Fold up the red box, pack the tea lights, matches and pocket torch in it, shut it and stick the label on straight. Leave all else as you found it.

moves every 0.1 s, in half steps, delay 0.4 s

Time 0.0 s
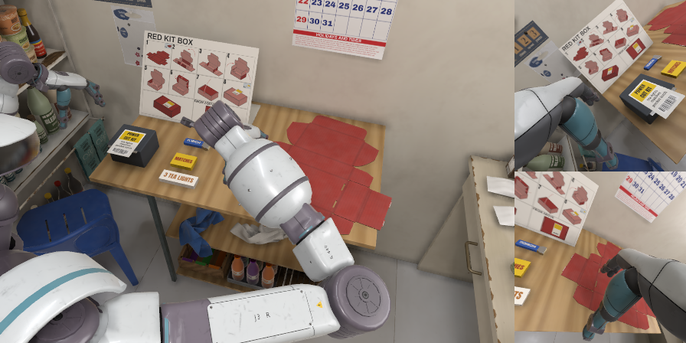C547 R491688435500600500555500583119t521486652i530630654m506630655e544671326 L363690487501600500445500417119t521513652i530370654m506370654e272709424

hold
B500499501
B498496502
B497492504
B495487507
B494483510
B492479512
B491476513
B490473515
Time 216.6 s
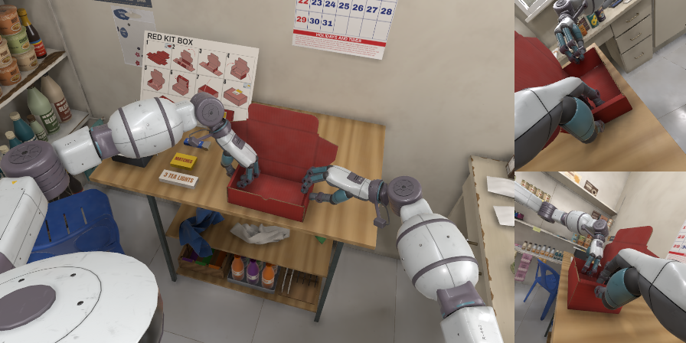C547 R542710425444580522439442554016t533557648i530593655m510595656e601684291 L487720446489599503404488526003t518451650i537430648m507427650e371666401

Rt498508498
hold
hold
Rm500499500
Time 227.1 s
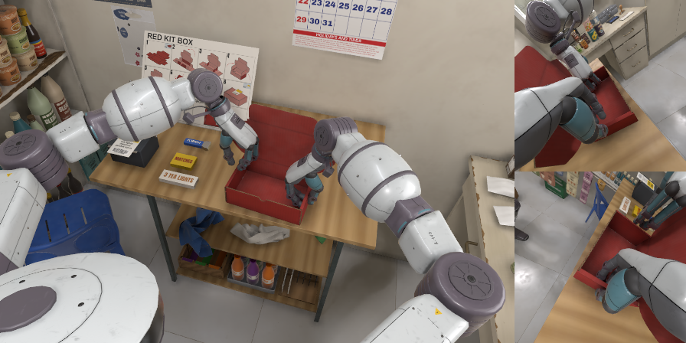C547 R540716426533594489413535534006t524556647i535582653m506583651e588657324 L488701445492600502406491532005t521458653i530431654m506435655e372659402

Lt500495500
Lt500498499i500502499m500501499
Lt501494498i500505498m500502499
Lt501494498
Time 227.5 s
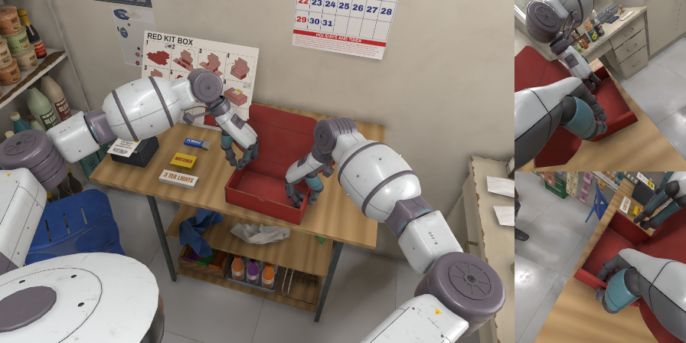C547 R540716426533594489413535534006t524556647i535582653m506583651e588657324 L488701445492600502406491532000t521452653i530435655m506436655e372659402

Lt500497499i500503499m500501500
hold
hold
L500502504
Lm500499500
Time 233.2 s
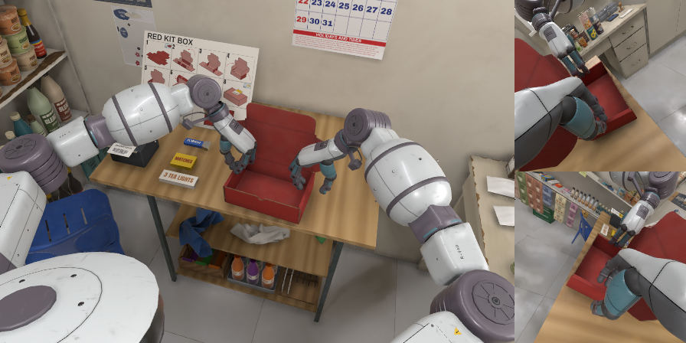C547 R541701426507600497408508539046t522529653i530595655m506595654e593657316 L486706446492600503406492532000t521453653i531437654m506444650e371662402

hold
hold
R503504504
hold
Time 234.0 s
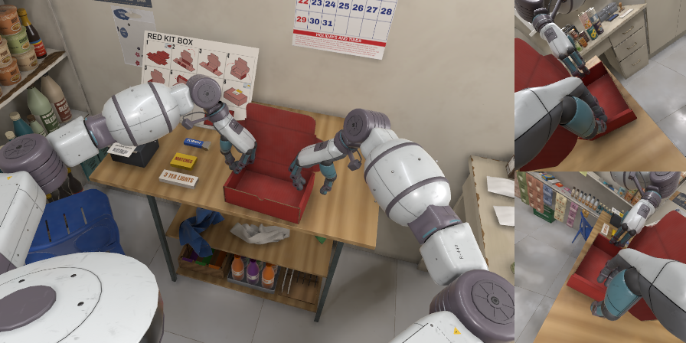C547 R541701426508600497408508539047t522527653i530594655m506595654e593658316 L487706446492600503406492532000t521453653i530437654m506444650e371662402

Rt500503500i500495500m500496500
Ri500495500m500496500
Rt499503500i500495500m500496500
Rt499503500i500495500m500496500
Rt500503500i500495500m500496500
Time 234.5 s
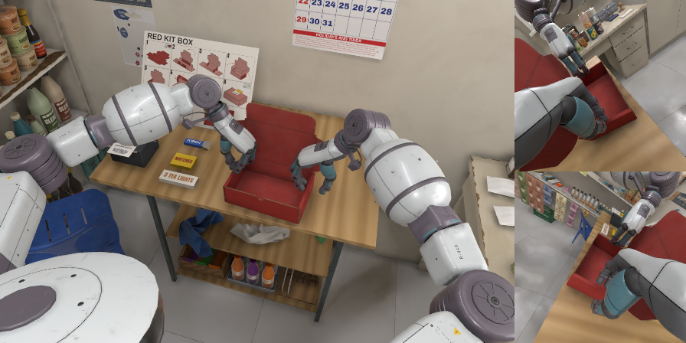C547 R541702426508600497408508539038t522531653i530589655m506590654e593658316 L487706446492600503406492532000t521453653i530437654m506444650e371662402

Rt500503500i500498500m500496500
Rt500503500i500501500m500496500
Rt500504500m500501500
Rt500504500
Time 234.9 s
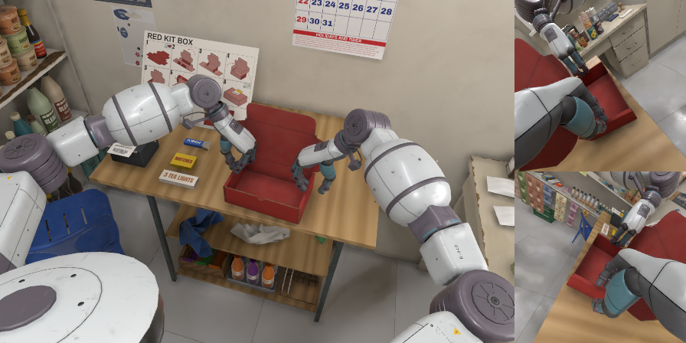C547 R541702426508600497408508539028t521535653i530582655m506585654e593658316 L487706446492600503406492532000t521453653i530437655m506443650e371662402

Rt500504500
Rt500504500
Rt500504500
Rt500504500
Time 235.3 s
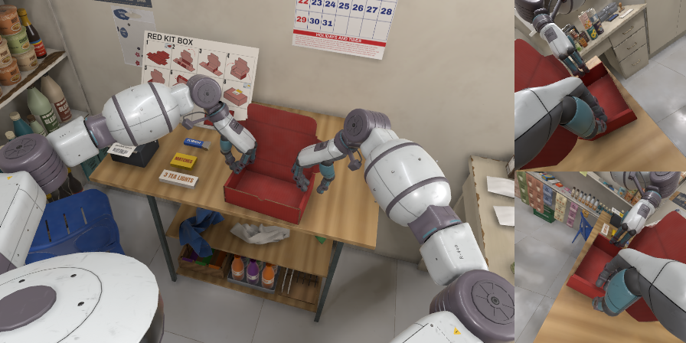C547 R541702426508600497408508539024t522539653i530583655m506584654e593658316 L487706446492600503406492532000t521453653i530437655m506443650e371662402

Rt500504500
Rt500504500
Rt500503500
Rt500503500
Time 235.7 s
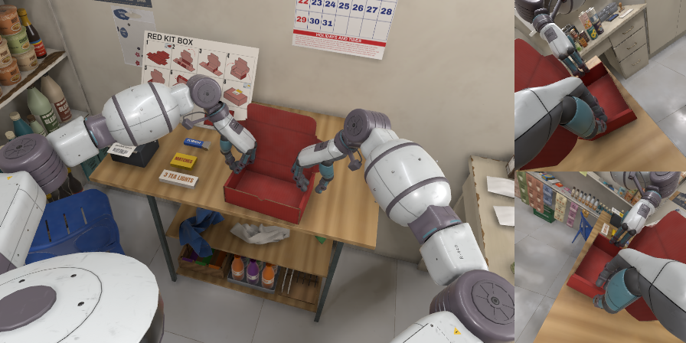C547 R541702426508600497408508539019t522544653i530583655m506585654e593658316 L487706446492600503406492532000t521453653i530437655m506443650e371662402

Rt499503500
Rt499503500
Rt500502499i500497499m500499500
Rt501506497i500493498m500497499
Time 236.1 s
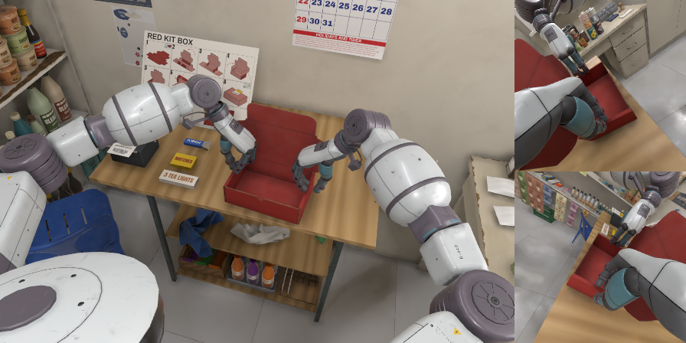C547 R541702426508600497408508539016t522548653i530583655m506585654e593658316 L487706446492600503406492532000t521453653i530437655m506443650e371662402

Rt501507497i500492498m500496499
hold
Rt500499500i500500501m500499500
Rt500497501
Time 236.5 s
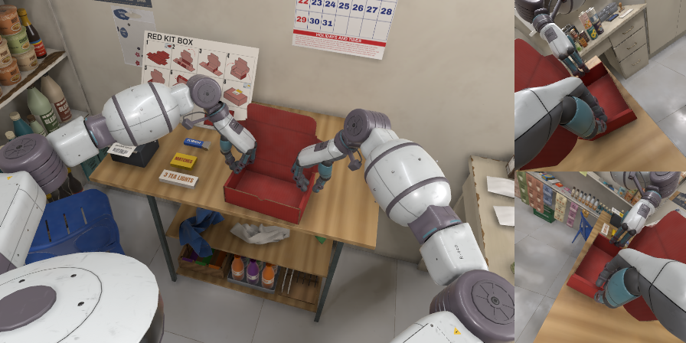C547 R541702426508600497408508539011t521551653i530581654m506584654e593658316 L487706446492600503406492532000t521453653i530437655m506443650e371662402

hold
hold
hold
Ri500500499
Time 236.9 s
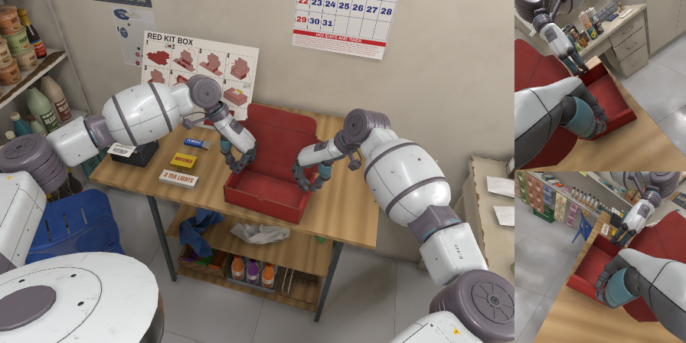C547 R541702426508600497408508539003t522556651i530577654m506582654e593658316 L487706446492600503406492532000t521452653i530437655m506443650e371662402

Rt500501500i500499499
Rt499500500i499500500
hold
Rt500499500
hold
Rt500501500i501499500
Rt500502500
Rt500503499i500498499
Rt500499500i500500499
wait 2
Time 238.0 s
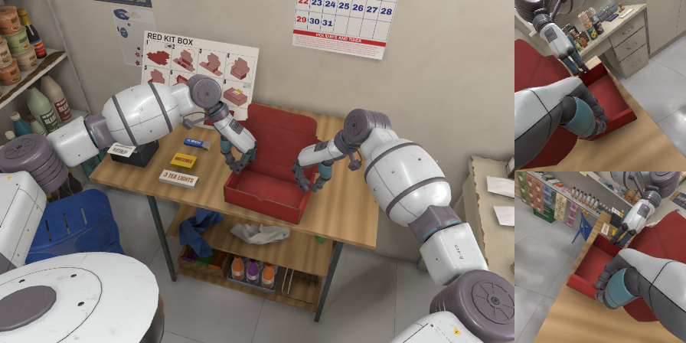C547 R541702426508600497408508539005t522555651i530577654m506582654e593658316 L487706446492600503406492532000t521452653i530437655m506443650e371662402

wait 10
R500502504
hold
hold
Rt500501500i500499500
Rt500502499i500498500
Rt501503499m500499500
Rt500499500i500500501m499500500
hold
R502502501
R506502494t500501500i500499499
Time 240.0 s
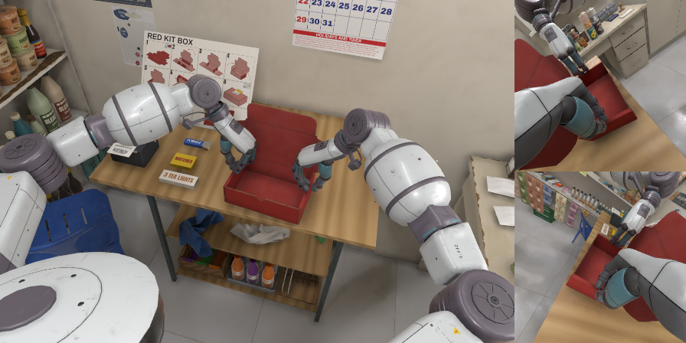C547 R541701426508600497408508539003t522556651i530577654m506582654e593658316 L487706446492600503406492532000t521452653i530437655m506443650e371662402

R508506489498500499500
R506512492t500500501i500499499
R503516499t500500501
Rt500501500i500499500m501499500
Rt500503499
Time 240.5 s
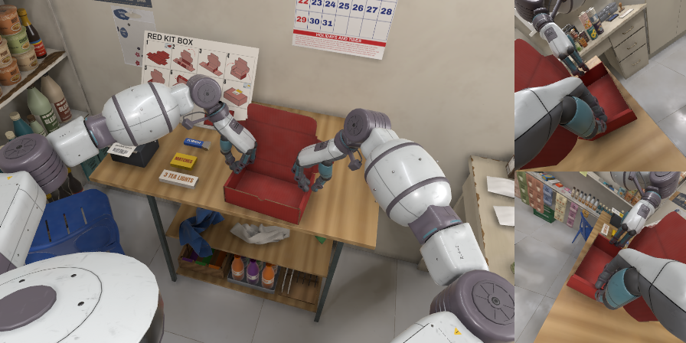C547 R541701425508600497408509539005t522555651i530577654m505582654e594658315 L487706446492600503406492532000t521452653i530437655m506443650e371662402

R503510504t501503498i500498499m500499500
Rt501504498i500498499
Ri500498500
Rt500503499i500497500m500500501
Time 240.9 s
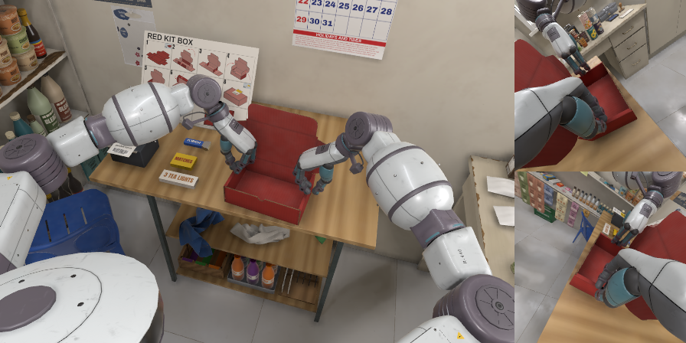C547 R542702424508600497408509539002t522556651i530576653m506580653e594658314 L487706446492600503406492532000t521452653i530437655m506443650e371662402

Rt500504499m500499501
R500510504
R500514504t500497501i500502500m500502501
R501520503t500494502i500503501m500504501
R503524504m500504502
R503526504t500500501i500501501m500503502
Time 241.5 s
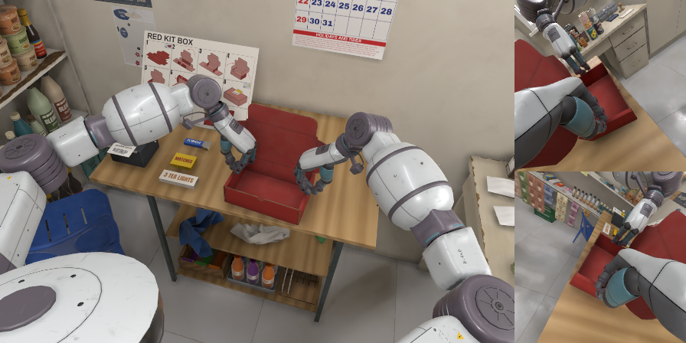C547 R542703424508600497408509539000t522559650i530574653m506578653e594658314 L487706446492600503406492532000t521452653i530437655m506443650e371662402

R503528504t501507498i500498500m500501502
Rt501510496i500497499m500501501
R504530502t501508497m500501502
Rt500500501i500502501m500504502
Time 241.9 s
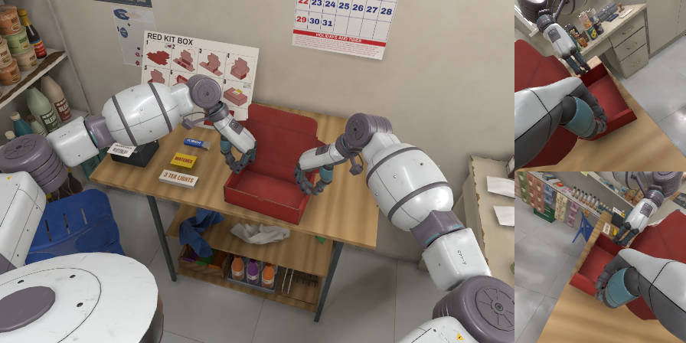C547 R542703424507600497408508539001t522554652i530574653m506577652e594659314 L487706446492600503406492532000t521452653i530437655m506443650e371662402

R505530503t500496502i500504502m500505503
Rt500497501i500505502
Rt500499500i500504502m500504503
Rt500504499i500502501m500503503
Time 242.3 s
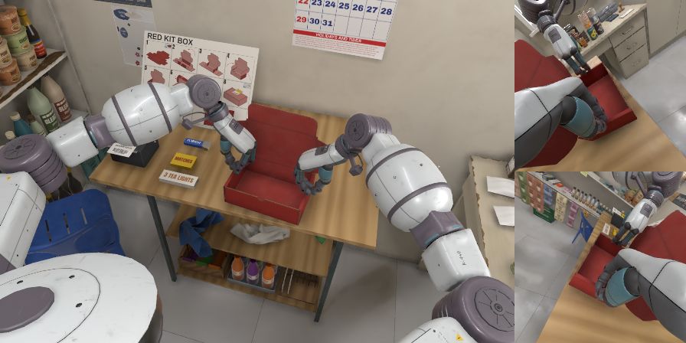C547 R541703425507600498408507539000t522556652i530572652m506576651e594659314 L487706446493600503406492532000t521452653i530437655m506443650e371662402

Rt501509497i500499500m500501502
Rt501511496i500497499m500500502
Rt501505498i500501500m500502502
Rt501498500i500504501m500505503
Rt501498501i500504502
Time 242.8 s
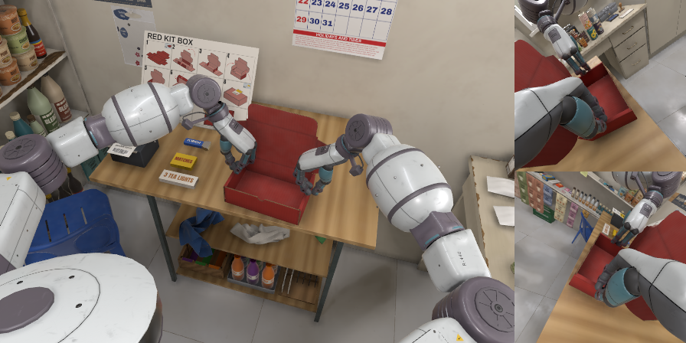C547 R541703425507600498408507539000t521556652i530571653m506575651e594659314 L487706446493600503406492532000t521452653i530437655m506443650e371662402

R503528504i500504502
hold
Rt501506498i500501501m500504503
Rt502511496i500498499m500502502
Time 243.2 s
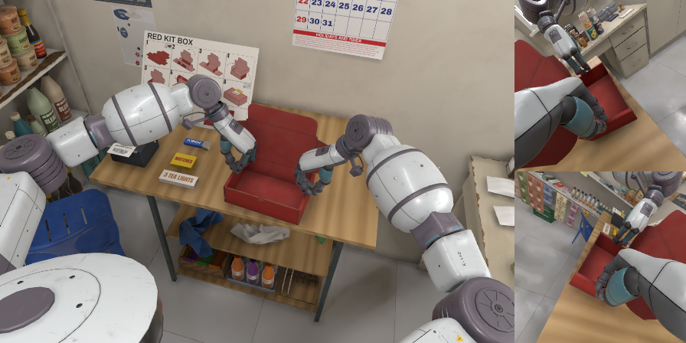C547 R542704424507600498408507539000t521554652i530571652m506573651e594659314 L487706446492600503406492532000t521452653i530437655m506443650e371662402

Rt501508497i500499500m500503503
R503524504t501500500i500504501m500506503 L497522505t501493498
R503498504498500499500t501499501i500505502 L497504505
R503468504t501499500 L500480504
R501464503500500500500t501504499i500499500m500503502 L501462503
R497476501t502517493i499489496m500495499 L500452500m500498501
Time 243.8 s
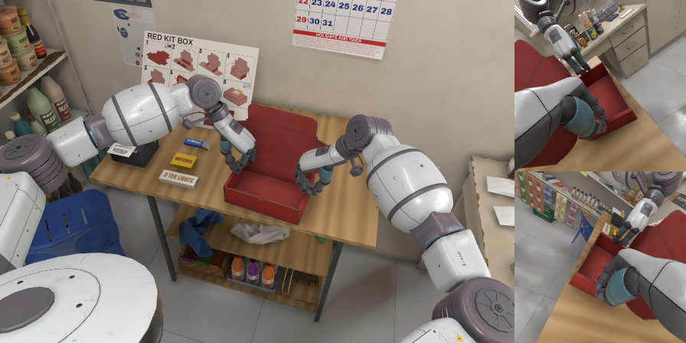C547 R542704425507600497408507539000t521556652i530570652m506573651e594659314 L487706446492600503406492532000t521452653i530437655m506443650e371662402

Rt504529485i499481492m500490496 L497466496t501493498i499504498e500478500
Rt500493502i500500501m500500501 L500488500t501492498i499505498
Rt500490503m500501503 Lt501492498
Ri501499501m500500502 Lt502491497i500507497m500501499
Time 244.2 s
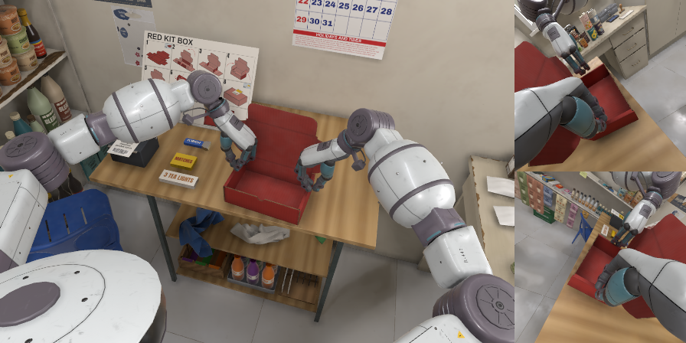C547 R542699425507600497408507539000t522557652i530573654m506578654e594658314 L486701447492600502406492532000t521450653i530437655m506440653e372659402

Ri501497501m500496501 Lt502491497
Ri500496500m500495500 Lt501496499i500504499m500499501
R499498497i500494500m500495500 L499498497t501500499i500501499m500498501
R499498497i500494500m500494500 L500498496
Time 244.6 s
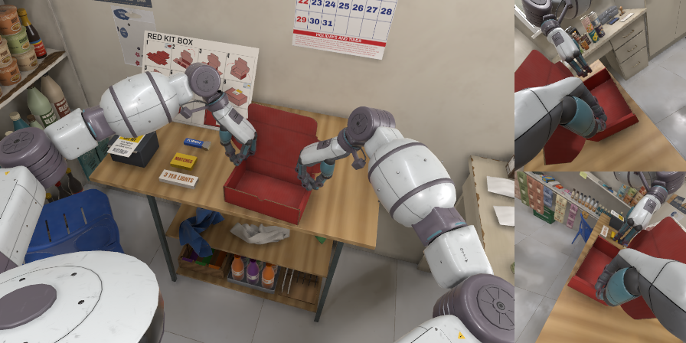C547 R542699425507600497408508539000t521553653i530573655m506574655e594658314 L486698446492600502406491532000t521449653i530436655m506438653e372657402

R499498497t501503499i500497499m500499499 L499498497
R499500497t503518494i499488495m500495497
Rt504528489i498482492m500492496
Rt503519493i499487495m500494498
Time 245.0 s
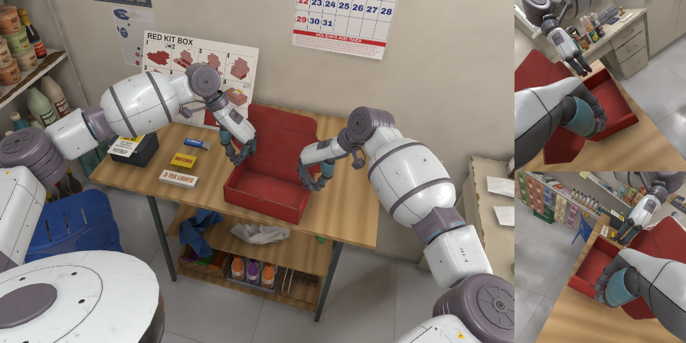C547 R542698425507600497408508539000t521551653i530568655m506569655e594657314 L486697446492600502406491532000t521450652i530436654m506437654e371657402

R500500500t502511495i500491496m500498499 Lt501498500
R513480489506492501500t502505497i501496498m500502500 L489500499502488501500t500502501i500498501m500496501
R532450474515480501500t501489500i501509500m500511501e520488463 L474500502504474500500t500514502i500485502m500484502
R545428463521474502500t501476501i501514500m500520502e526480451 L463496501504464500500t501524502i501476501m500479501
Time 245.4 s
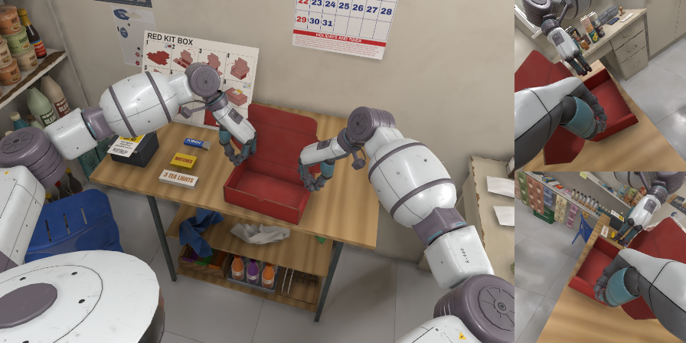C547 R542698424507600497408508539000t520555652i529566655m506564653e594657314 L486697446492600502406491532000t521450652i531436654m506437654e371657402

R546422461522474501500t501473501i501520501m500517501 L461494502504462500500t501523500i499481500m500477500
R546428463522474501500i500516501m500513501 L461498502504462500500i499485499m500485499
R547430466521472502500t500492500i499509500m500506500 L461500504505462498500
R535452476515480501500 L461502504505462498500e441486483
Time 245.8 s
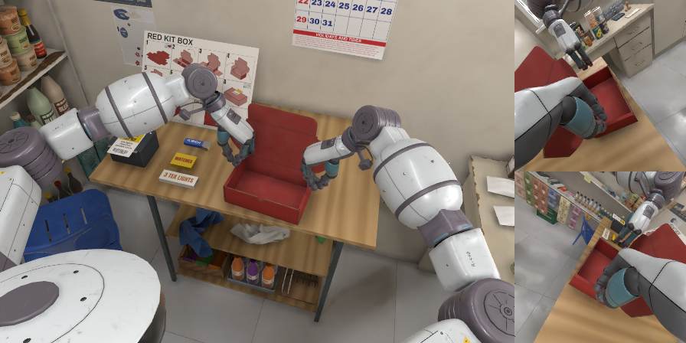C547 R546692421506600505405505531000t521550652i531570654m506571654e598655307 L483697446491600503403491520011t521458654i531427656m505427655e364656401

R515478488e506492489 L462500503504462500500e450482483
L462496503504462500500e457480484
Rt500501501i500499500 L461498504504462500500
L461500504505462498500
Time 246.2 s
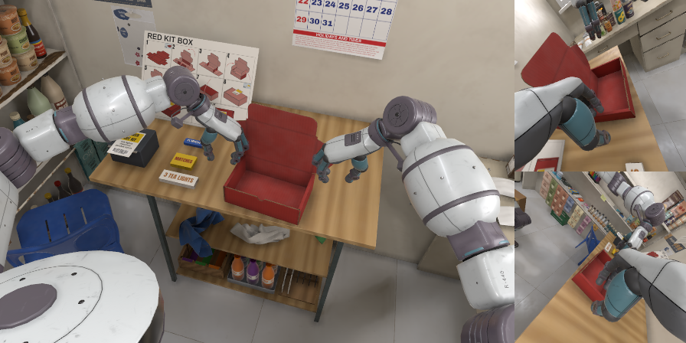C547 R556675414503597524401500511041t521527653i530589655m506588655e602654299 L474697447490599504401491489049t522477653i530407655m505408654e351654397

L464500504504462500500
L464498504504462500500
L464496504504462500500
L462498503504462500500e473484486
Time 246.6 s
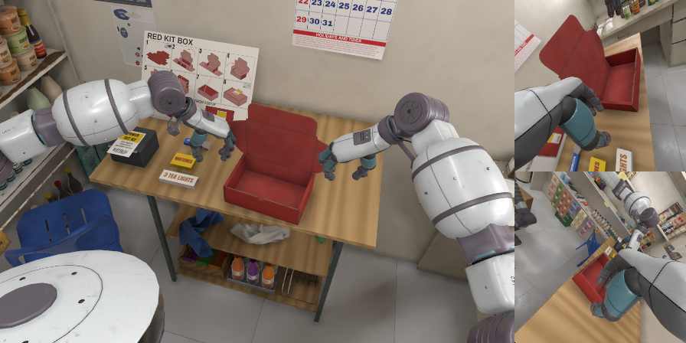C547 R556675414503597524401500511041t521527653i530589655m506588655e602653298 L467696448489599504407492465049t522477653i530407655m505408654e342651394

L462498503504462500500
L462498503504462500500
L462500503504462500500
L461500504504462500500
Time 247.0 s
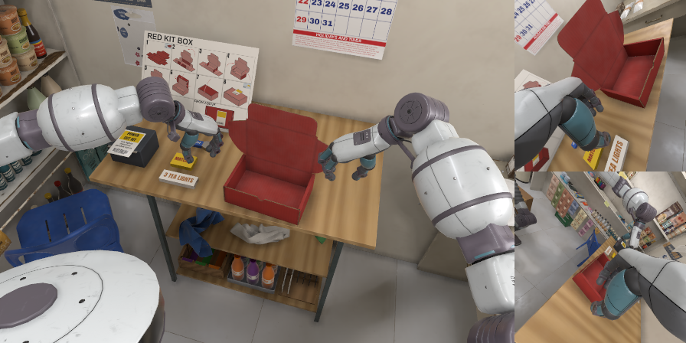C547 R556675414503597524401500511040t521527654i530588655m506588655e602653298 L459696448489599504420494440049t522477653i530407655m505408654e336648391

L462500503504462500500
L463502501504462502500
L462506503505462503500e493494496
L469530504504468502500e496500498
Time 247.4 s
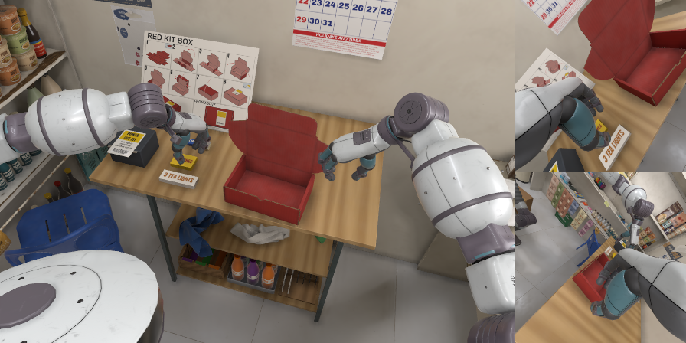C547 R556675414503597524401500511040t521527654i530588655m506588655e602653298 L451695449488599504440496420049t522477653i530407655m505408654e331647388

L476560503504476502500e500518500
L486554501502486501500e502518501
L496528500
L500504500500498500500
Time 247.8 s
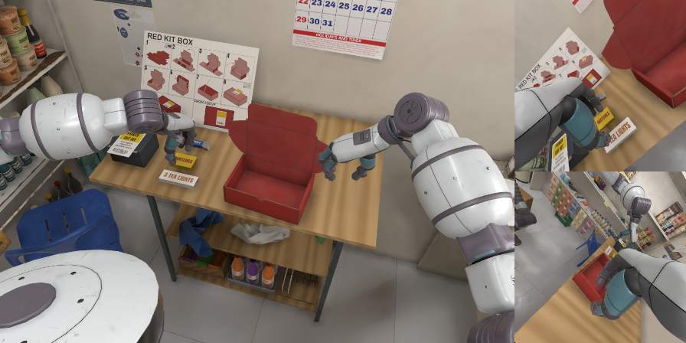C547 R556675413503597524401500511040t521527654i530588655m506588655e602653298 L442698450487599504467499406049t522477653i530407655m505408654e329647387

hold
L501502498
L500532496500498500500
L498576490500496500500
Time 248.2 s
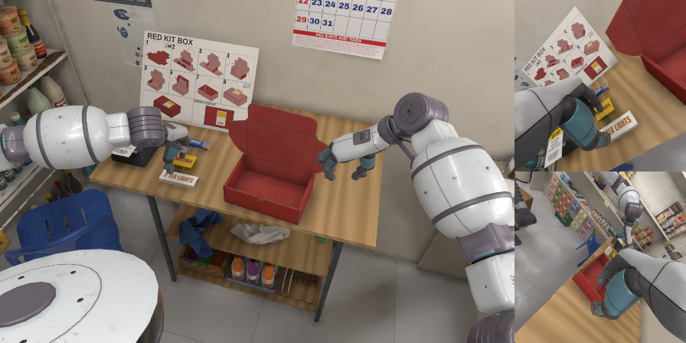C547 R556675414503597524401500511040t521527654i530588655m506588655e602653298 L440705450487599503473500404049t522477653i530407655m505408654e329650387

L498590490500496500500
L498570495e504526502
L498538499
L500514500
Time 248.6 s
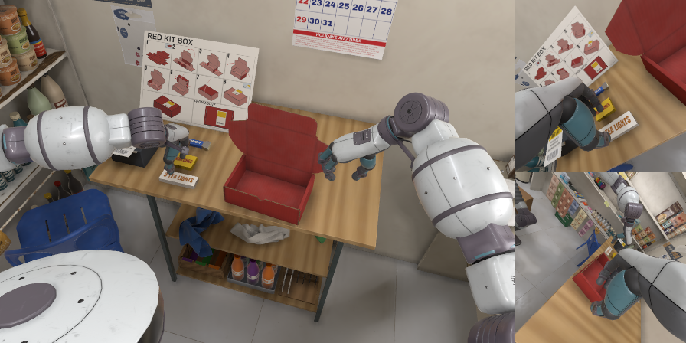C547 R556675413503597524401500511040t521527654i530588655m506588655e602652298 L441709449487599503474500403049t522477653i530407655m505408654e329653387

hold
hold
Lt500499500i500501500m500501500
Lt500495500i500504500m500504500
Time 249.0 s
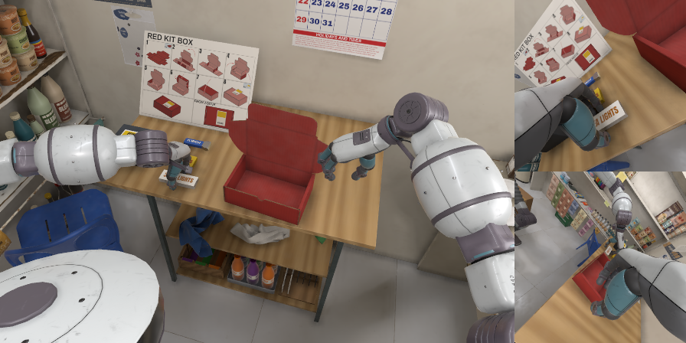C547 R556675414503597524401500511040t521527654i530588655m506588655e602653298 L440721448487599503476500403049t522477653i530407655m505408654e329657388

Li500505500m500505500
Lt500496500i500505500m500505500
Lt500496500i500505500m500505500
Li500506500m500505500
Lt499502500i500506500m501500500
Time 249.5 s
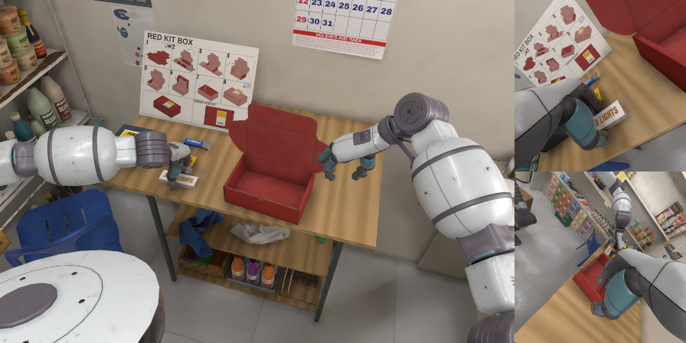C547 R556675414503597524401500511040t521527654i530588655m506588655e602653298 L440721448487599504476500403041t522473653i530410655m505412654e329657388

Li500506500m500499500
L498504499499500502500t500496499i500502499m500502499
Lt501490499i500503499m500504499
Lt501486498i500505498m500505499
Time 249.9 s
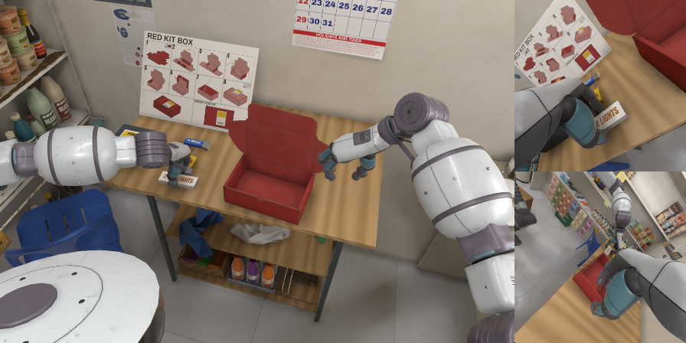C547 R556675414503597524401500511040t521527654i530588655m506588655e602653298 L440721448487599504476500403039t522473653i529415655m506414655e329657388

Lt501489498
Li500507499m500505499
Li500507499
hold
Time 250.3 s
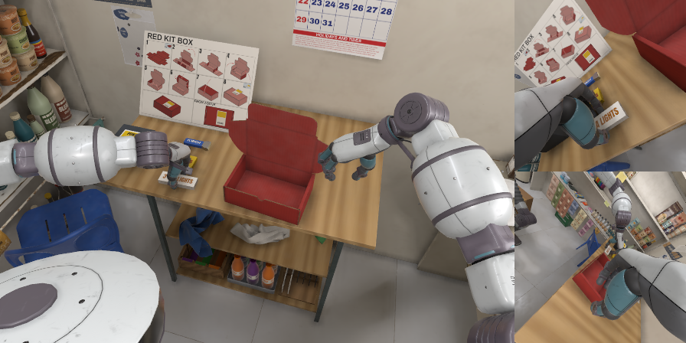C547 R556675413503597524401500511040t521527654i530588655m506588655e602653298 L440721448486599504475500403035t522470653i530415655m506415655e329657388

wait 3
L500476500
L500446500
L503412504500502500500e498462499
L506402506500506500500e500456500
L515414506500518500500e503460499
L521446502500530500500
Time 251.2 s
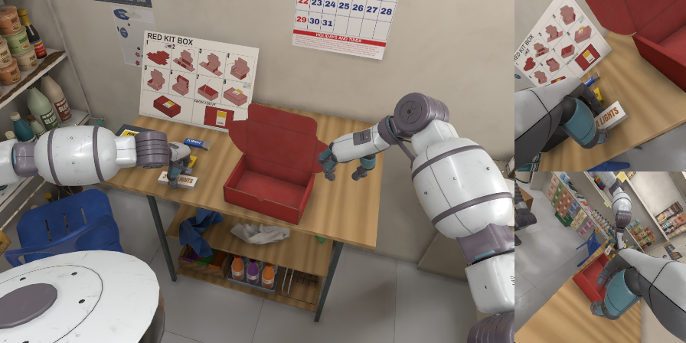C547 R556675414503597524401500511040t521527654i530588655m506588655e602653298 L440717448486599503476500403035t522471653i530415655m506415655e329655388

L522470501500536500500
L520492497498538499500
L522496498498538499500
L523496499500538500500
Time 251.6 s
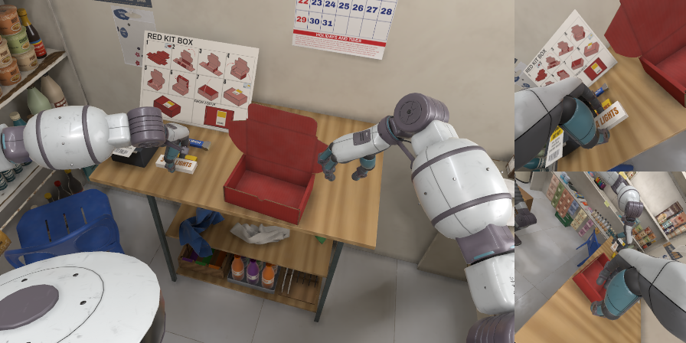C547 R556674414503597524401500511040t521527654i530588655m506588655e602652298 L443699449487599506464500407035t522471653i530415655m506415655e329648387

L524494497500538500500e498498499
L522496496501538498500e496498498
L522496496499538497500
L522496496498538499500
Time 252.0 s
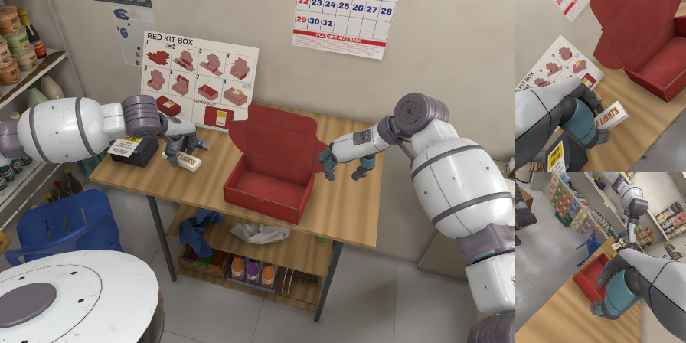C547 R556675414503597524401500511040t521527654i530588655m506588655e602653298 L448698449488599508440500420035t522471653i530415655m506415655e328649387

L527494496498538499500
L535498494500538500500
L548498491500538500500e530500516
L560498489500538500500
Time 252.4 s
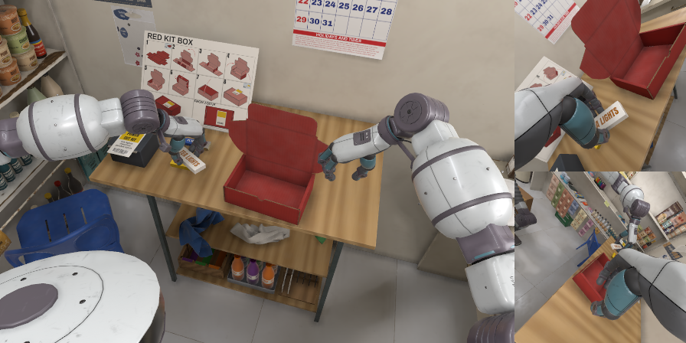C547 R556675414503597524401500511040t521527654i530588655m506588655e602653298 L453697448491599511420500440035t522471653i530415655m506415655e328649387

L575498486498538499500
L586504482498538499500
L598502482501538498500e575510533
L604500478500538500500e589502533
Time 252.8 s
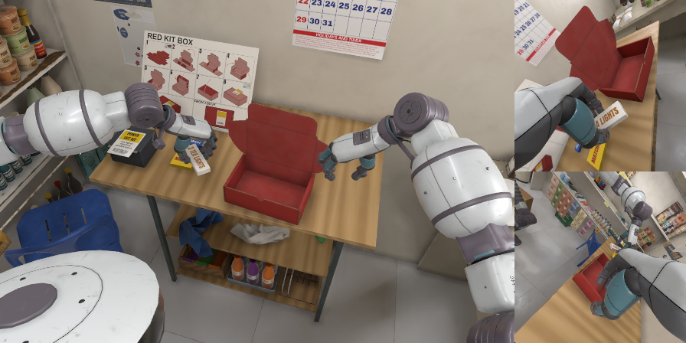C547 R556675414503597524401500511040t521527654i530588655m506588655e602652298 L461696447494599513408499461035t522471653i530415655m506415655e335649390

L608500476500538500500e594508532
L610496477501536498500e600510528
L605506476500536500500e605516524
L606500479501538498500e610514520
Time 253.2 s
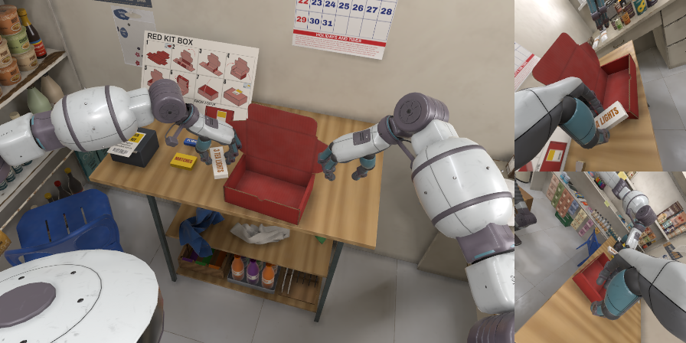C547 R556675414503597524401500511040t521527654i530588655m506588655e602653298 L479697443498599514401500488035t522471653i530415655m506415655e351652397

L604512478501536498500e610518515
L596528481500532500500e602522509
L566558487500522500500e571536503
L531586494500510500500e532550499
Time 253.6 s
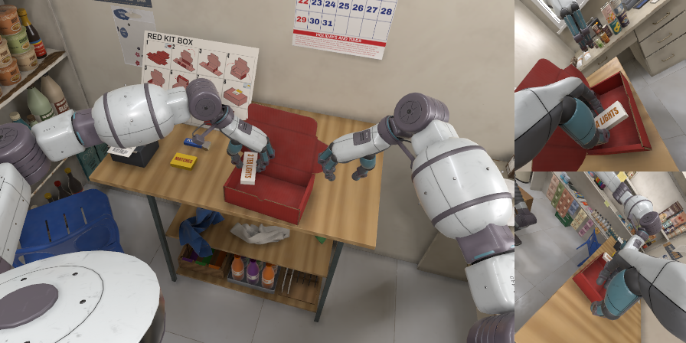C547 R556675414503597524401500511040t521527654i530588655m506588655e602653298 L502696438502599514401499516035t522471653i530415655m506415655e373654402

L504590500501502498500e505548498
L497572501
L498552499
L500538500
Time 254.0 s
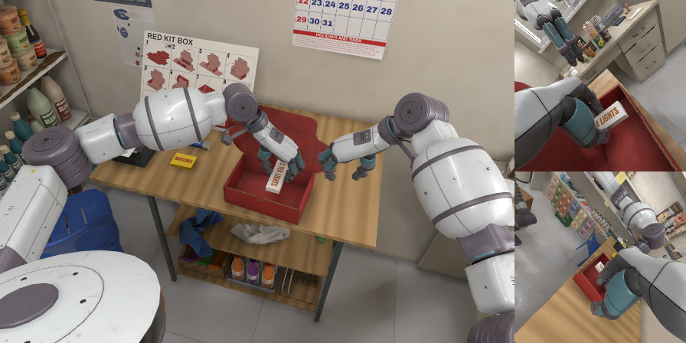C547 R556675413503597524401500511040t521527654i530588655m506588655e602653298 L520705434504599513406499535035t522471653i530415655m506415655e388661403

L500522500
hold
hold
L499504502499500502500t500495499i500503499m500502499
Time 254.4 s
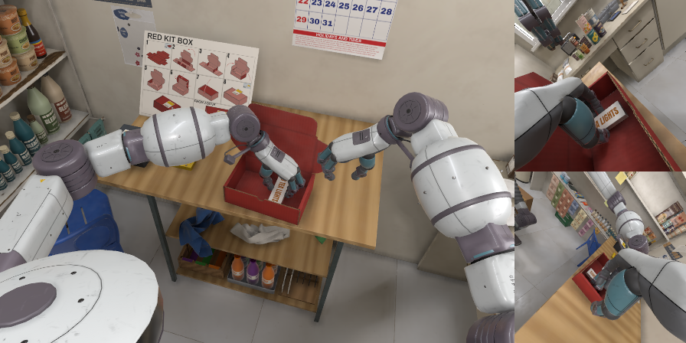C547 R556675414503597524401500511040t521527654i530588655m506588655e602653298 L520720434505599513407500536035t522471653i530415655m506415655e388668403

L499500502t501500500i500501500m500501500
L500484500t500501500i500499500m500499500
L500462500e501476503
L499428497t499500500i500499500m500498500e498458504
